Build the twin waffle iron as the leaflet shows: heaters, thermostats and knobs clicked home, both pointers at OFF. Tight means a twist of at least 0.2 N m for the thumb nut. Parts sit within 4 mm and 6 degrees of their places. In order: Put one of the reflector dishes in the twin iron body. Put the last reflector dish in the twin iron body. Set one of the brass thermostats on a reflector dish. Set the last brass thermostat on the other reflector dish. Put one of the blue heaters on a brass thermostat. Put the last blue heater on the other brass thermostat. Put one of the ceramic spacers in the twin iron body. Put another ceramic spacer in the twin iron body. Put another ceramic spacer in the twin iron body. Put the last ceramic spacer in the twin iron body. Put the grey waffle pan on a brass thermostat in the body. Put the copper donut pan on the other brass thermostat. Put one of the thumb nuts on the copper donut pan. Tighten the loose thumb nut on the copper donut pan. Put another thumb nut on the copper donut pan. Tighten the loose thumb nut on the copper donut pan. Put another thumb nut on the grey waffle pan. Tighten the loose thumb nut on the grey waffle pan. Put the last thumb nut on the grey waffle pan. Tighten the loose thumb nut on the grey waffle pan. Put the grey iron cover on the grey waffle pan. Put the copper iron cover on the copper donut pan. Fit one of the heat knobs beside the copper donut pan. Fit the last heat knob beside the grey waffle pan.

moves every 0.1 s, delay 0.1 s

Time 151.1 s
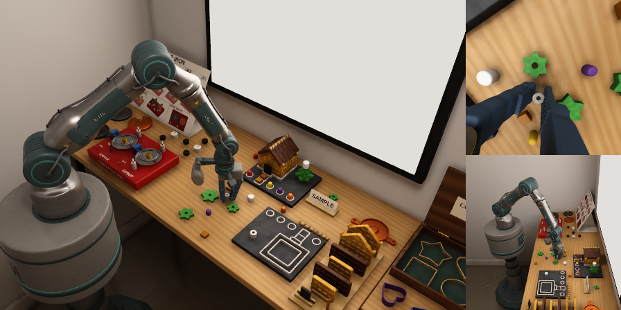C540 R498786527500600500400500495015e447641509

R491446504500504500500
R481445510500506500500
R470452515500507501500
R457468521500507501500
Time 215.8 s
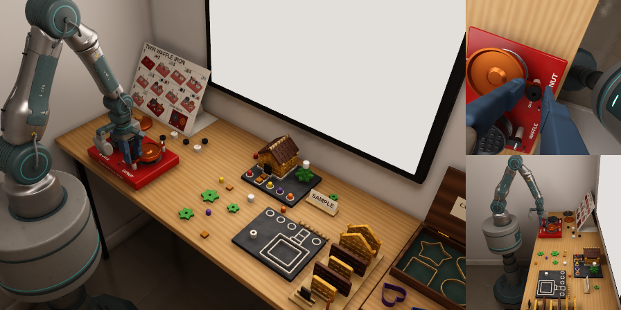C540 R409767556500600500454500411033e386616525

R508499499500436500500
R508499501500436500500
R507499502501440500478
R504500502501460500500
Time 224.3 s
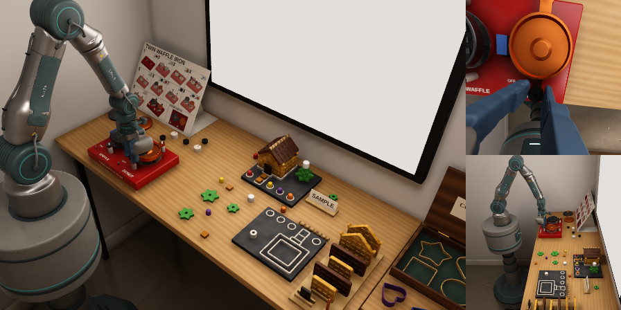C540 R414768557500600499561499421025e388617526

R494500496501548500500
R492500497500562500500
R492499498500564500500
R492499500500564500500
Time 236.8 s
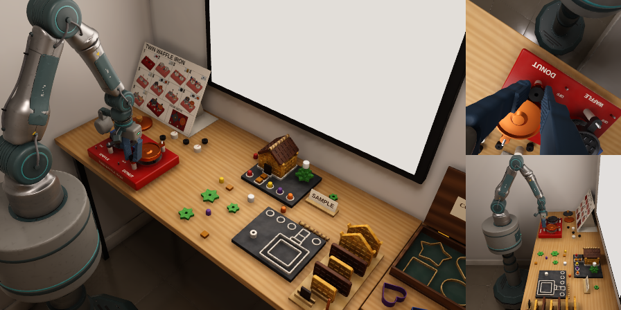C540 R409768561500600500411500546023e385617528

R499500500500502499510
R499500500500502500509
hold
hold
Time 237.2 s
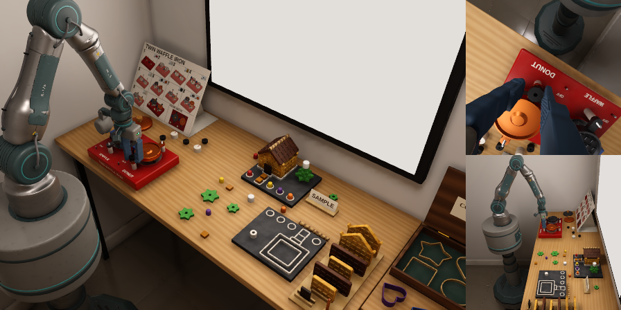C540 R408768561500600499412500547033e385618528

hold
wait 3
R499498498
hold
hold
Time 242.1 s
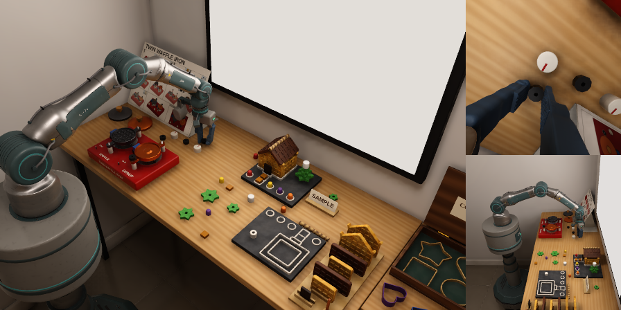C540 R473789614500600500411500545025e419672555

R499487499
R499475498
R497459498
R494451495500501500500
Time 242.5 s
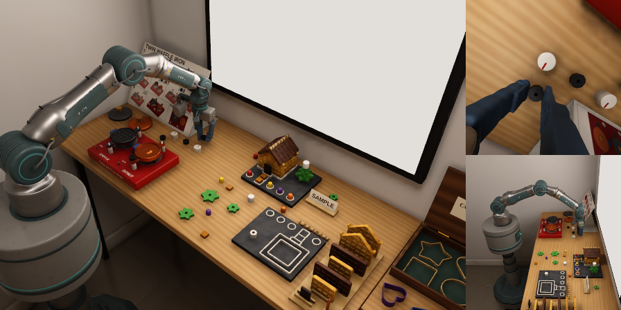C540 R472781613500600500411500545025e417666553

R485448490
R477453484500502500500
R466464478
R460474474499502500500
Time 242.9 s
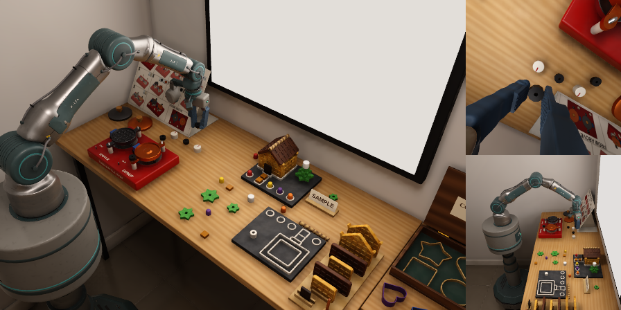C540 R464762608501600501412500547025e410647547

R455486470
R454493469499502501500
R454499469
R457501471500502501500
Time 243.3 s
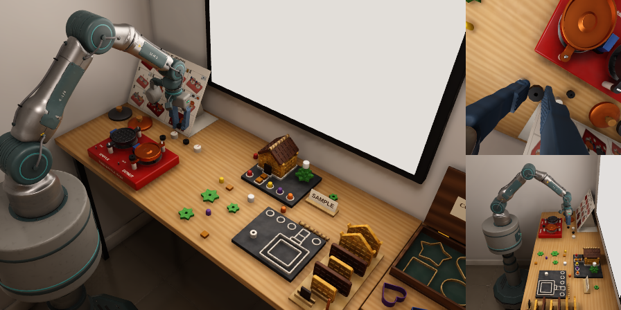C540 R446759596501600500413500549025e400633540

R463503475
R470504480
R481507487
R490509493
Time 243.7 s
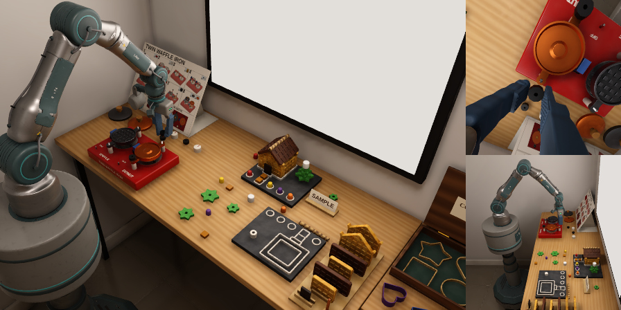C540 R433761588500600500413500550025e394627537

R496506497
R498502498
hold
hold
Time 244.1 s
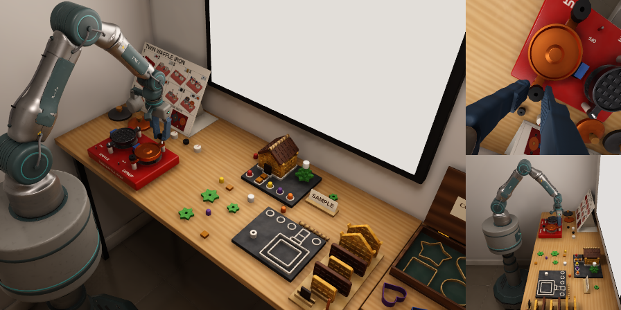C540 R432763588500600500413500550025e394627538

hold
R500501499
R500504499500501500500
R500506499
R500505500
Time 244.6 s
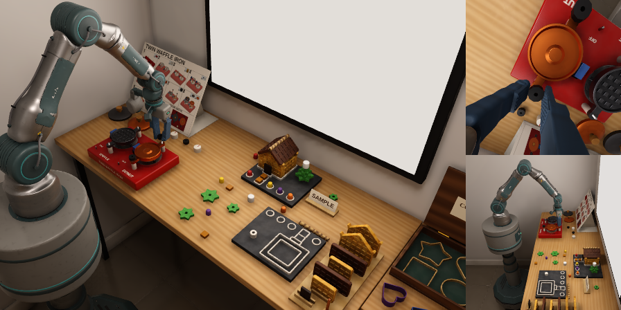C540 R433765588500600500414500551025e395628538

R499505499
R499504499
R499503499
hold
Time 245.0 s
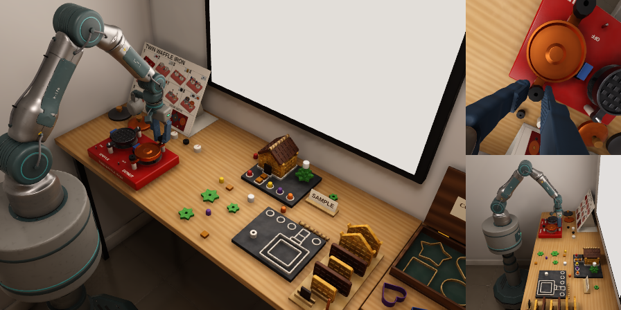C540 R433767588500600500414500551025e396629539

hold
R501499501499524499500
R504499503499549499500
R505499503499563499500
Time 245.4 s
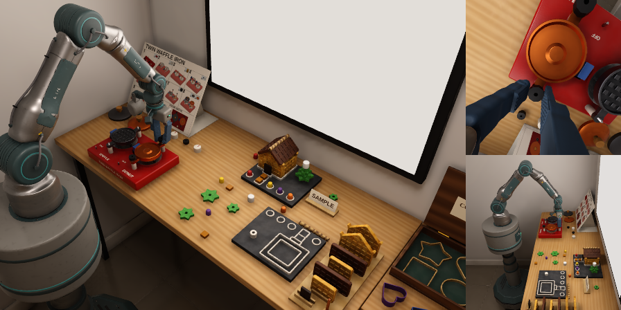C540 R433767588500600500426500567025e396630540

R506499502499564499500
R507499500499564499500
R507499499499564499500
R506499497498563499500
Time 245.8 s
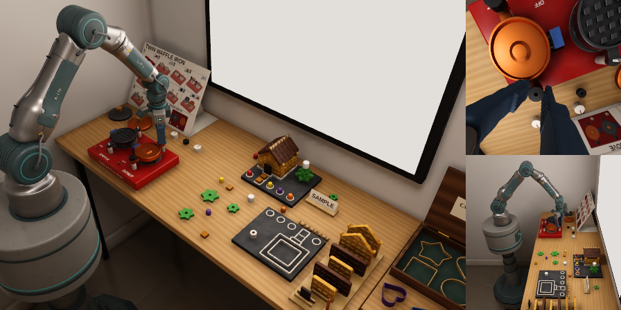C540 R436767589499600501506499600025e398631540

R506499496498563499500
R505499494498563499500
R504499493498564500500
R502499492499564500500
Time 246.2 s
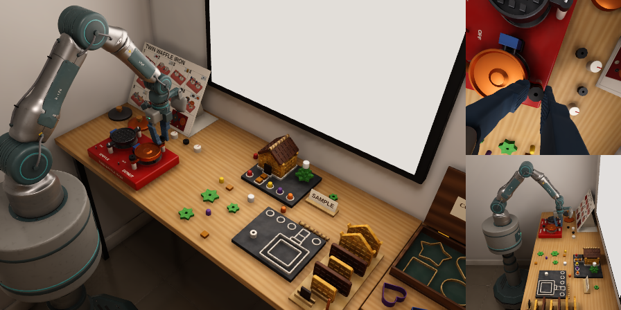C540 R438767588500600501581500559025e399631539

R501499492499564500500
R499499492499563500500
R498499492499560500510
R500499494499539501508
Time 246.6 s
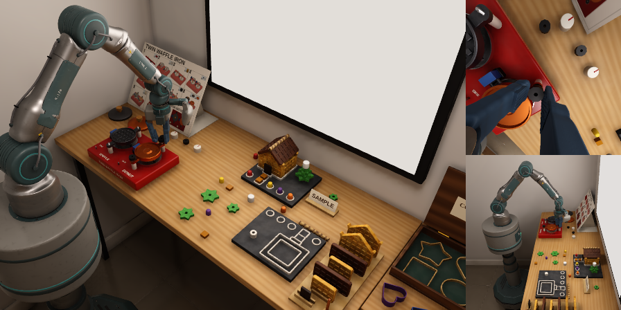C540 R439767585500600501597500475025e399630538

R502499496499516501500
hold
R500499500500496500500
R500499503500475500500
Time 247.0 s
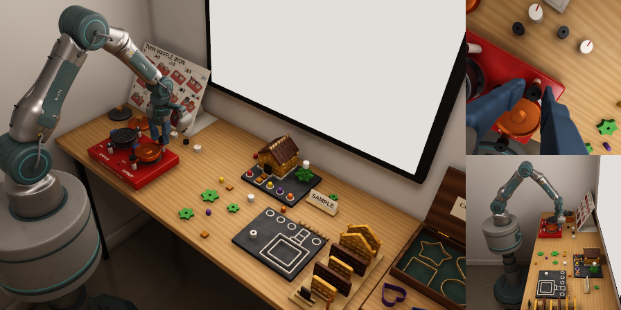C540 R439767584499600500588501453033e399630537

R501499506500452500500
R501499508500439500500
R499499507501437500500
R496499507501437500500
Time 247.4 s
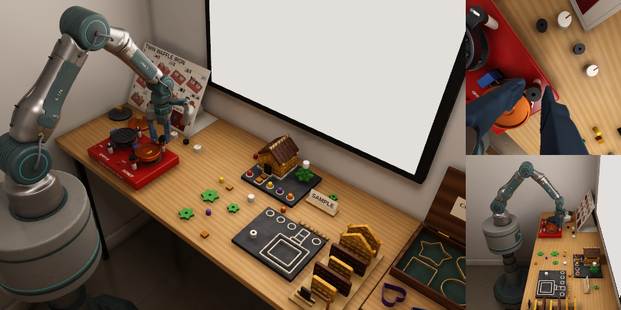C540 R440767587500600499599501516033e399632539

R495498506501436501500
R493498505500436501500
R492499504501436500500
R491499502501437500500
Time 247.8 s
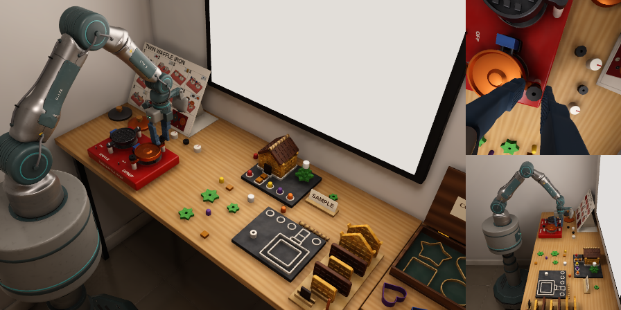C540 R438767589500600499550501587033e398632540

R491499500501437501500
R492498498500437501500
R491499496500436500500
R492499494500436500500
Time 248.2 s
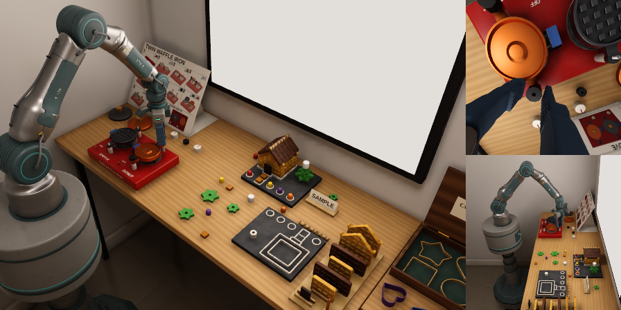C540 R434767590500600500465501594033e396630540

R493499493500440501478
R498499495500461501500
R501500496
hold
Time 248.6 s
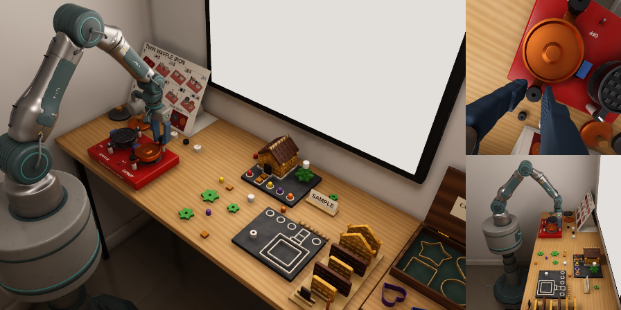C540 R433767588500600500414500551025e396630540

R500499500500504500500
R501499501500525499500
R503499503500548499500
R505499503500561499500
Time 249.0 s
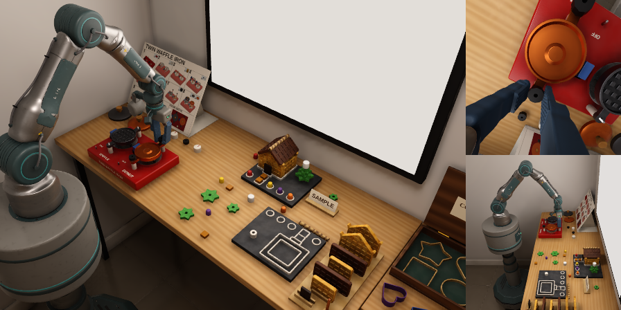C540 R433767588500600500426500568025e396630540

R506499502499563499500
R507499501499563499500
R507499499499564499500
R507499497499564499500
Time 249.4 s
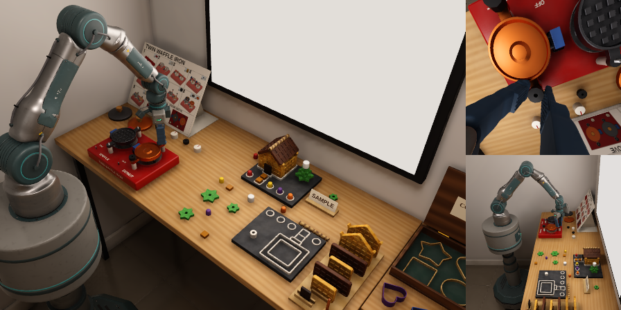C540 R436767589499600500505500600025e398631540

R506499496499564499500
R506499494498563499500
R505499493498563499500
R503499492498563500500
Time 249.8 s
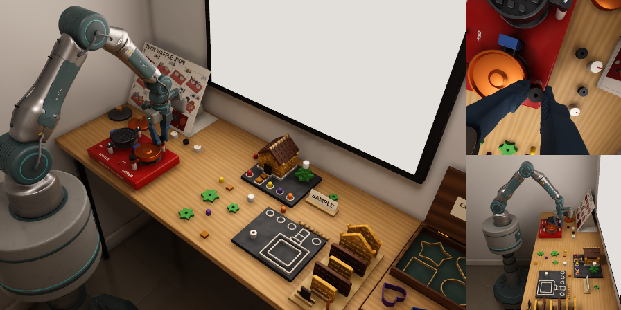C540 R438768588500600501581500559025e399631539

R502499492499564500500
R500499492499564500500
R499499492499559500500
R499499494499539500500
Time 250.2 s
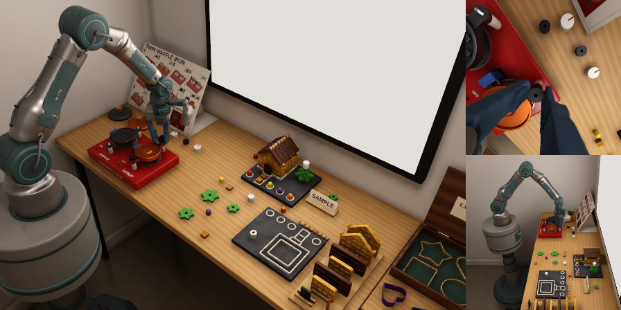C540 R439768585500600501597500475025e399630538

hold
hold
hold
R501498498500500500510
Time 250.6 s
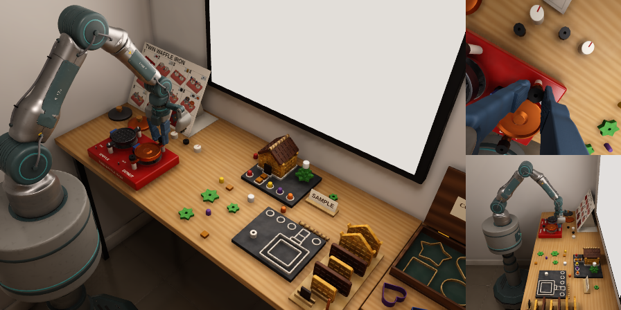C540 R438768585500600500588500452025e399630538

R502497497500500500508
hold
R501498499499495500500
R500499503500475500500
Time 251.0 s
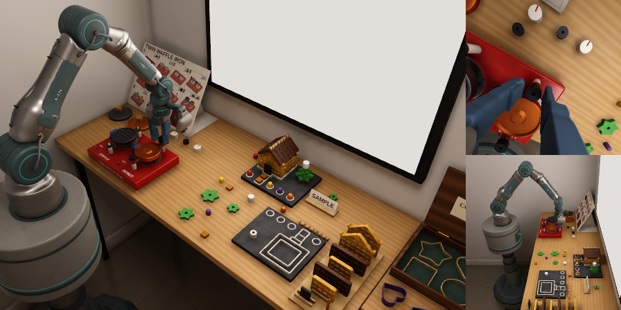C540 R439767584500600500589500454033e399630537

R501499506500452500500
R500499508500439501500
R499499508500436501500
R496499507501436501500
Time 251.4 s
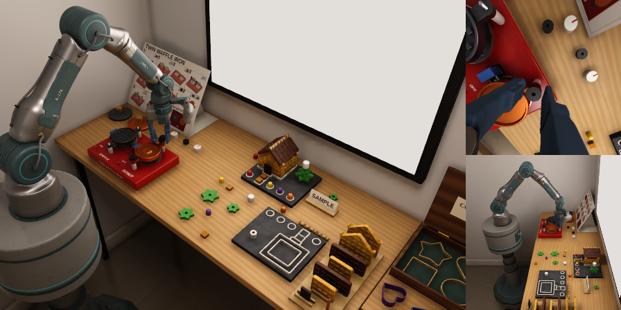C540 R439767587499600499596501526033e399632539

R495498506501437500500
R493498505501437500500
R492499504501436500500
R491499502501436501500
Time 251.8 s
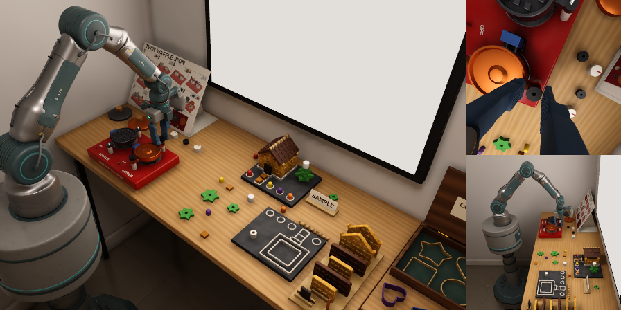C540 R437767590500600499540500592033e398632540

R491499500500437501500
R491499498500437500500
R492499496501436500500
R492498494501436501500
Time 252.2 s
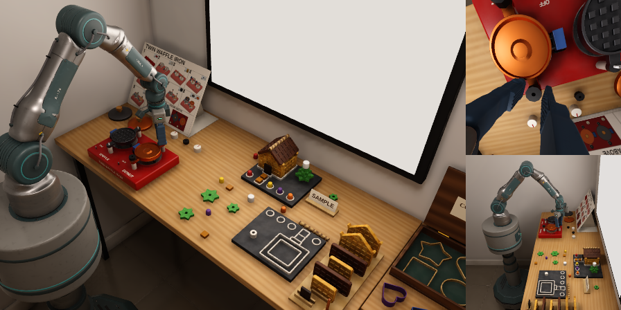C540 R434767590501600500454501589033e396630540

R494498493500441501478
R497500494500461500500
R500501496500484500500
R501500498
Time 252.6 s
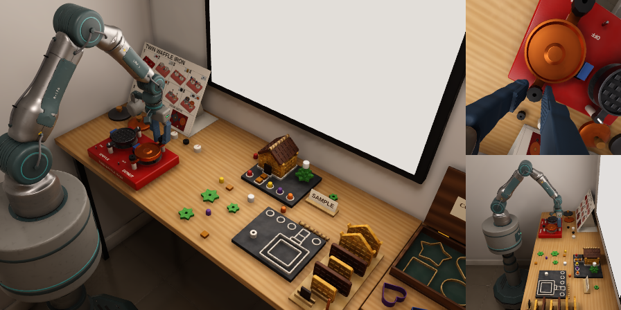C540 R433767588501600500414500550025e396629539

R500500500500504500500
R501500502500525500500
R503500503499548500500
R505500504499562500500
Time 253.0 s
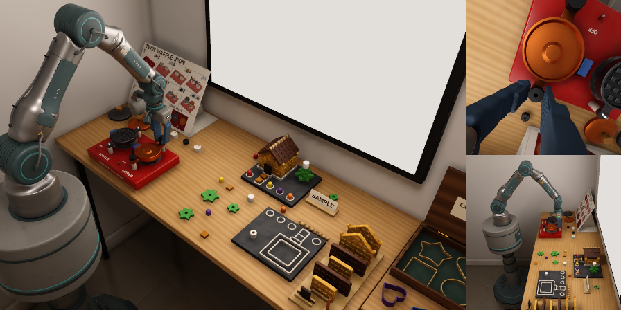C540 R433767588500600500433500574024e396630540

R506500503500564499500
R507499501500565498500
R507499500500565498500
R507499498499564499500
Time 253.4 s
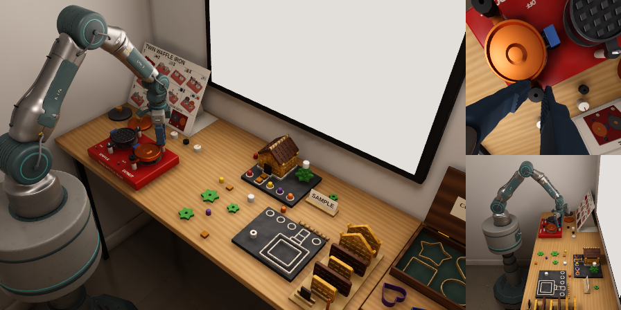C540 R436767589499600500516500599024e398631540

R506499497499563499500
R505499495499564499500
R504499494499564499500
R503499493499564500500
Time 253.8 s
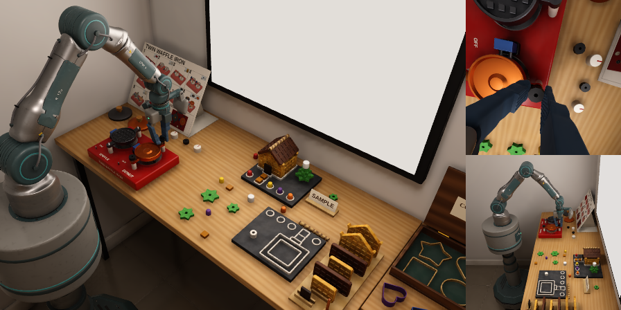C540 R438768588500600501587500549024e399631539

R502499492499563500500
R500499492499563500500
R499499492498560500510
R500498494499539500509
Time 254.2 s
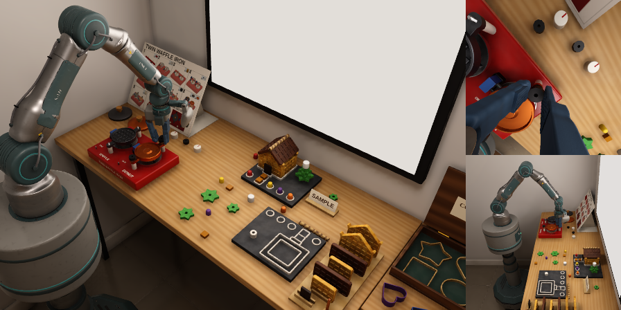C540 R438768585500600501594500466024e399630538

R502498496499516500500
R502498497
R500498499499496501500
R500498502500475501500
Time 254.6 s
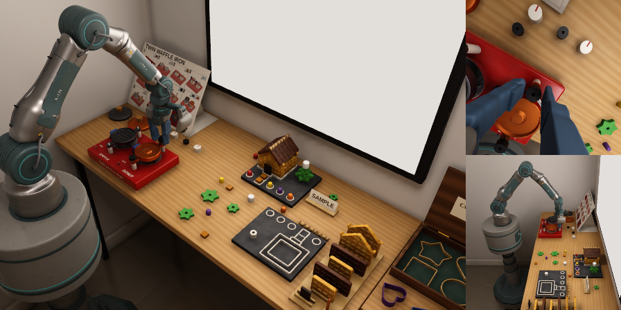C540 R439767584500600500589500454033e399630537

R501499506500452500500
R500499508501439500500
R498499508501437500500
R496499507501437500500
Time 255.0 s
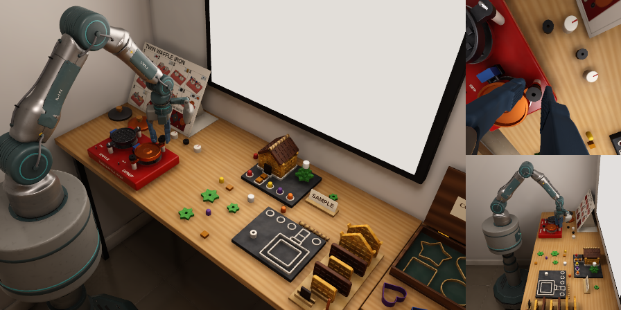C540 R439767587500600500597500526033e399631539

R495499506500436500500
R494499505500436501500
R492498504500436501500
R491498502501437501500
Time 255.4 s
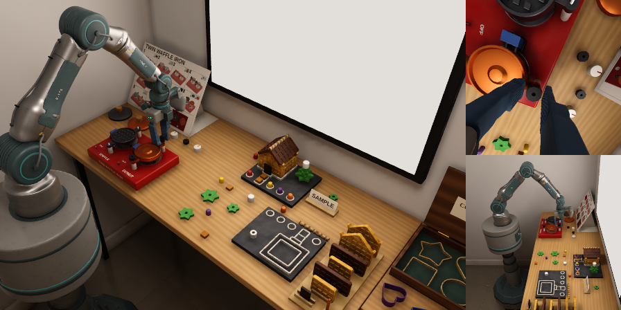C540 R437767590500600499540501592033e398632541

R491498500501437500500
R492499498501436500500
R491499496500436501500
R492499494500436501500
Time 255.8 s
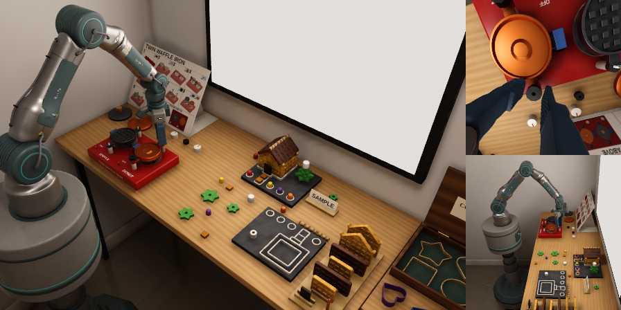C540 R434767590501600500454501589033e396631540

R494499493500441501478
R497499494501461500500
R500500496500484500500
hold
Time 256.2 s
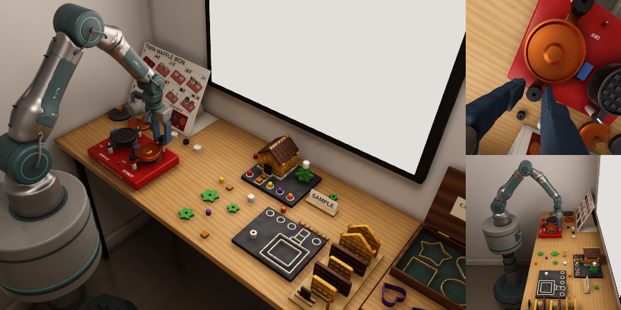C540 R433768587501600500414501550025e396630539

R500499500500504500500
R501499502500525500500
R503499504500548500500
R505499504500562499500
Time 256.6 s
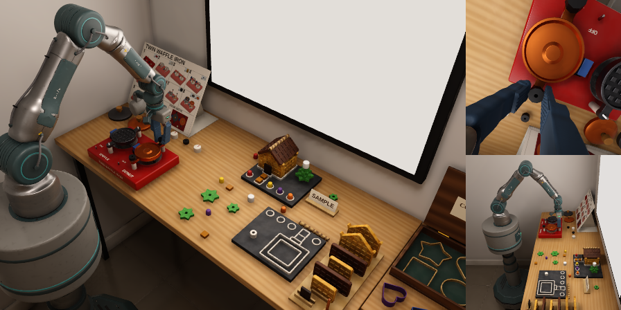C540 R433768588500600500433500574023e396630540

R506499503499564499500
R507499502499565499500
R507499500499564499500
R507499498499564499500
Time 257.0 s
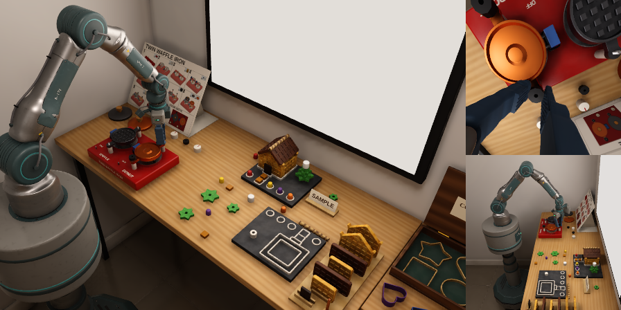C540 R436768589499600500516500599023e398631540

R507499497499564499500
R506499495499565499500
R505499494498564499500
R504499493498564500500
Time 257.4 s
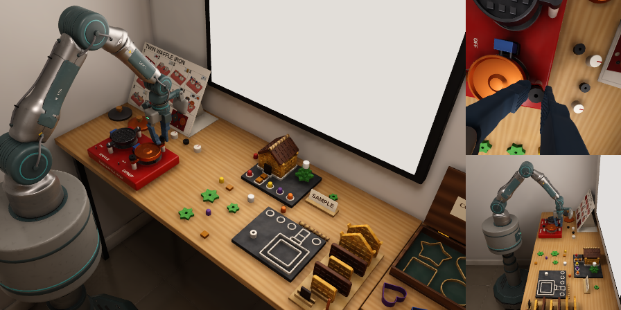C540 R438768588500600501587500550023e399631539

R502499492498564500500
R501499491499564500500
R499499492499559500500
R499498494499539500500
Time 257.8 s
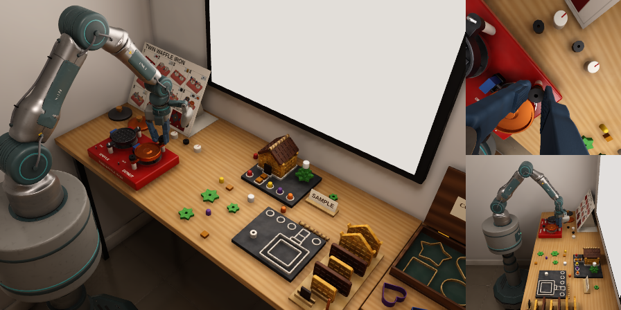C540 R438768585500600501594500465023e399630538

hold
hold
hold
R501498497499500501510
R502497497499500501509
